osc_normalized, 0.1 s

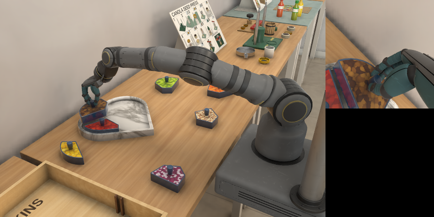R 688 106 894, 2 0 -100, 100 4 2, 11, tips 13 27 104, 21 51 105, 5 50 105. Base. Camera -75 826 1467, 47 -72 -51, -85 -53 -2

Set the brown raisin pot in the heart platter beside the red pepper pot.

[0.000, 0.000, 0.000, 0.000, 0.000, 0.000, 1.00, 0.000, 0.000, 0.000, 0.000, 0.000, 0.000, 0.000, 0.000, 0.000, 0.000, 0.000, 0.000]
